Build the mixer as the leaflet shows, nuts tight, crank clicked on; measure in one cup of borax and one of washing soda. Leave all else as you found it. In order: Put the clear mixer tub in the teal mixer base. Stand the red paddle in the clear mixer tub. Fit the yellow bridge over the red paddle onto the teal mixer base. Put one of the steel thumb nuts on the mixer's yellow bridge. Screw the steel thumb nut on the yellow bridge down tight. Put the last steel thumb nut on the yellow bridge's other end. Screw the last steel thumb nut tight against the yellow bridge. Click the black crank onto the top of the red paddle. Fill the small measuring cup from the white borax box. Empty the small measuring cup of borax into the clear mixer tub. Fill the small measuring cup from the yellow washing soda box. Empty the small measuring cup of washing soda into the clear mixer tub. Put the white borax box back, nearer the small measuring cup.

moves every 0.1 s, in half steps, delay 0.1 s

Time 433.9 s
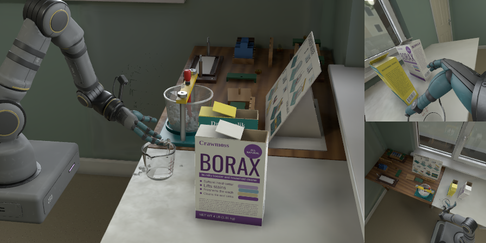C525 R483658592586550510510503401081t513485601i518594602m504594603e415574569

R586376446502518546500t500498499i500497501m500496502
R586376446501518548500m500497503
R589378444501518548500t500501501m500496502
R590384440501518548500t500506503i500499501m500499500
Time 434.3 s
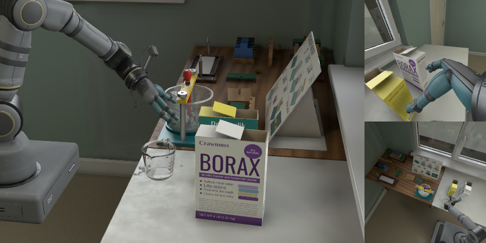C525 R495642584574567504500505400081t513485601i518590604m504591604e409571564

R593396435500516547500t500525505i500485504m500491501
R598428422500516545500t500502500i500500501m500500501
R603464409500516543500t500496499m500501500
R601508400502516537500t500490498
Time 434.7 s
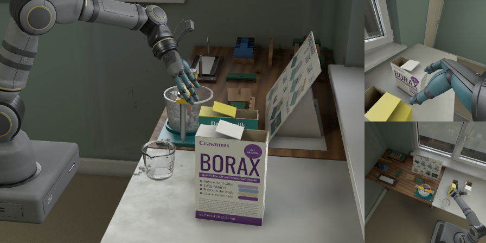C525 R510626573552585497488504401077t513496605i518585606m504587606e421576562

R595542397501514533500
R587560399500512527500
R577562407501510523500
R557548429500506516500
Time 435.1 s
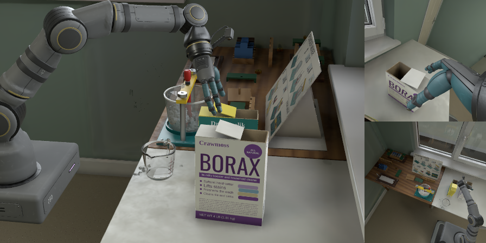C525 R522630560536593494481502402081t513489603i518587605m504589605e434585561

R537532455500504510500
R518514475
hold
hold
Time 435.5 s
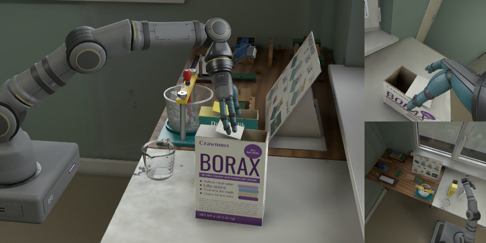C525 R530637550529596493478500403081t513489603i518587605m504589605e444596560

R500500498
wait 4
R498498500
hold
hold
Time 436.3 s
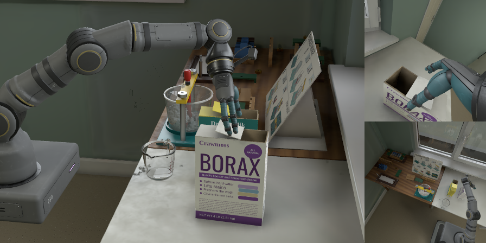C525 R530637550529595493478500403081t513489603i518587605m504589605e444596560

hold
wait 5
R500522500500494500500
R498546500500488500500
R496560499
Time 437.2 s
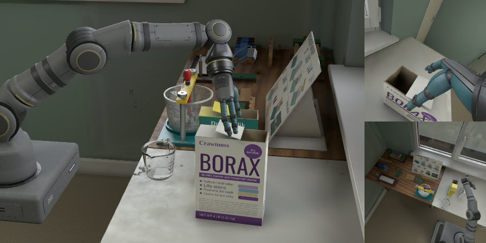C525 R530638550529595494479500402081t513489603i518587605m504589605e444596560

R497560497
R498540498
R498524498
hold
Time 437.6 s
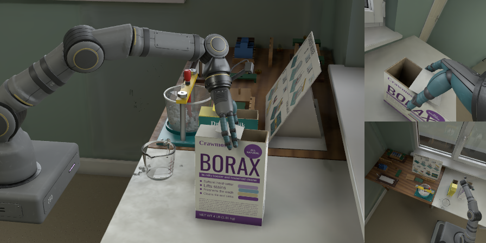C525 R530647550529595495483500402081t513489603i518587605m504589605e443594558

hold
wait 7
Rt500503501i500497501m500496501
Rt500505501i500495500m500494500
Rt500504501i500496500
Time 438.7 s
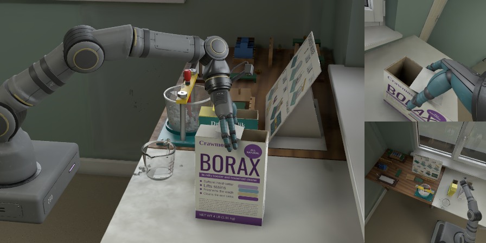C525 R529647550529595495483500402081t513490604i518586605m504587605e443594558

Rt500503501m500495500
Ri500505498m500495500
Rm500495500
Rt500502501m500495500
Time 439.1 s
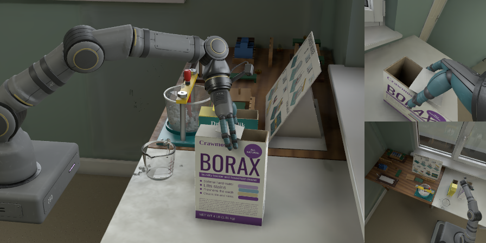C525 R529647550529595495483500402078t513492604i518582606m504581605e443594558

Rt500501500m500495500
Rm500495500
Rt499500500m500499500
Rt499511503i500496501m500497500
Rt500523503i500488502m500493499
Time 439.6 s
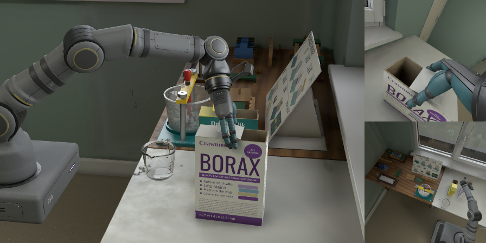C525 R529647550529595495483500402076t513492604i518584606m504576605e443594558

R500498500t501533502i500482502m500489499
R500488500t501529501i499483502m500489499
R496478501i499483502m500489499
R485474505
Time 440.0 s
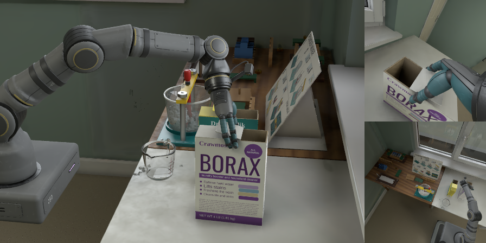C525 R529647550529595495483500402066t513500606i518581607m504575605e443594558

R469476511
R458484515
R450490519
R448494521
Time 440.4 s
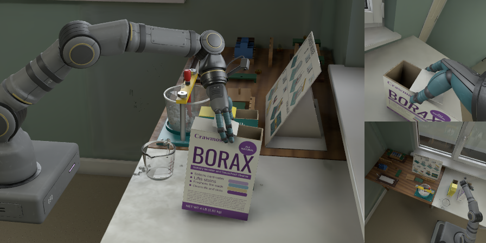C525 R526644552529595495483500402065t512500605i518579607m503574605e440590558

R448496521
R448496521
R448498519
R448498521
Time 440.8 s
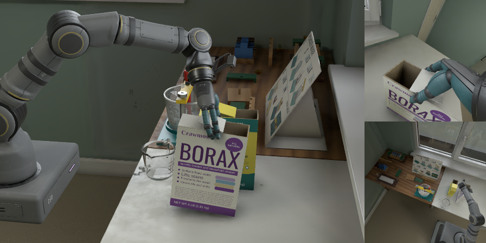C525 R517643556530595495483500402065t512500605i518579607m503574605e432583558

R448498521
R448498521
R448498519
R457504517
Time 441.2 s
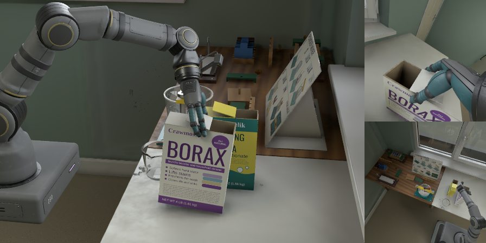C525 R510643559530595495483500401064t512500605i518579607m503574605e428580558

R466508513
R480508508t503525501
hold
hold
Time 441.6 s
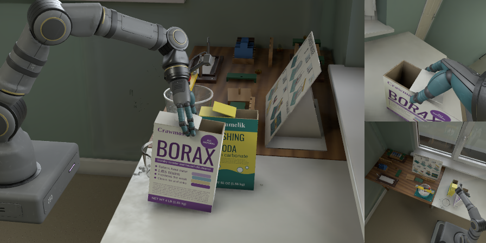C525 R504644561529595495483500402065t513500606i518579607m503574605e424577558

hold
hold
hold
hold
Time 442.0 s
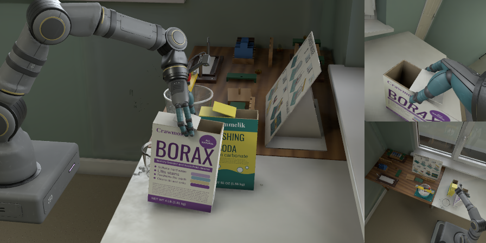C525 R504644561529595495483500402065t513499606i518579607m503574605e424577558

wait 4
R500500498
R500504498t501525501i498486501
R500508498
R500514498
R500518498
R500522498
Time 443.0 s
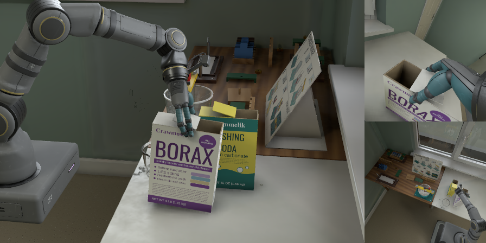C525 R504645561530595494483500402066t513499605i517579607m503574605e424577558

R502498498
hold
hold
hold
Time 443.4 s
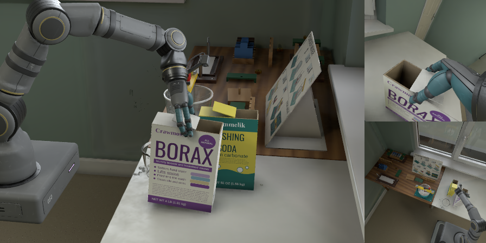C525 R504645561529595494483500402065t513499605i517579607m503574605e424577559

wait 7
R500502498t500522501i499489501m501492499
Rt500509501i500495501m500497500
Rt500499500i500501500m500501500
Rt500499500m500501500
Rt500499500i500502500m500502500
Rt500499500i500502499m500502500
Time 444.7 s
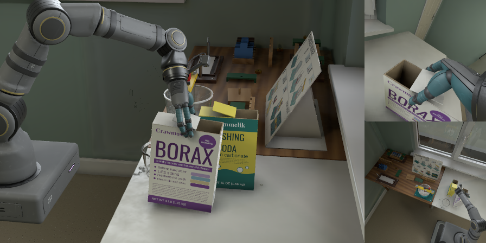C525 R504645561529595495483500402072t512494605i517582607m503576606e424577558

Rt501497499i500505498m500505500
Rt501494498i500511495m500511500
Rt501494498i501514493m500512500
Ri501511495
Rt500499499i501503498
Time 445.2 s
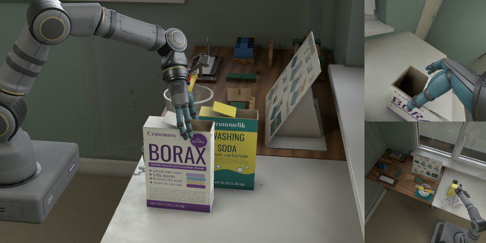C525 R504645561529595495483500402081t513488603i518593602m503588606e424577558

Rt500501501i500498502
Ri500496503
Ri500496502
R500498498
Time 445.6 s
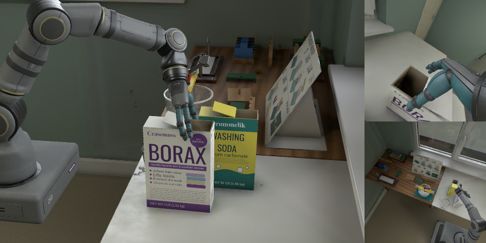C525 R504645561529595495483500402081t513489603i518591603m503589606e424577558

R500482498
R500462498
R500446498
R500442498
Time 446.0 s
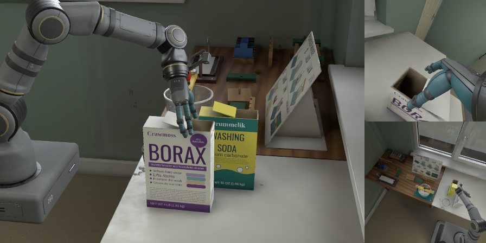C525 R504641561529595495483500402081t513489603i518587605m503589606e423577558

R500452498
R500468498
R500482498
hold
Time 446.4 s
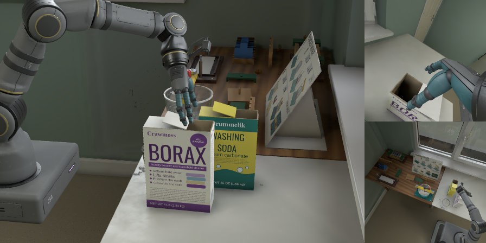C525 R504635561529595495483500402081t513489603i518587605m503589606e422576558

hold
hold
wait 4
R490462500
R475428502
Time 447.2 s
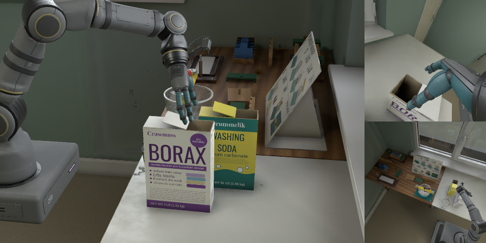C525 R504634561529595495483500402081t513489603i518587605m503589606e422576558

R447410506
R426420510
R432446509
R449468507
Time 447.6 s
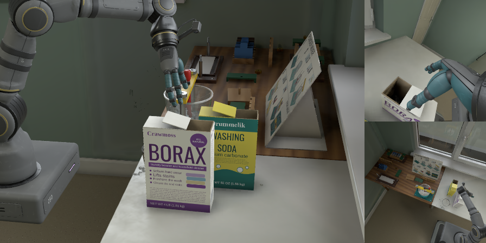C525 R495621563530595495483500401081t513489603i518587605m503589606e412571558

hold
R490494500
hold
hold
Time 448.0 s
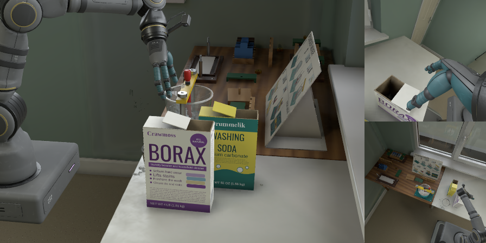C525 R491619563529595495483500402081t513489603i518587605m503589606e409570558

hold
hold
hold
hold
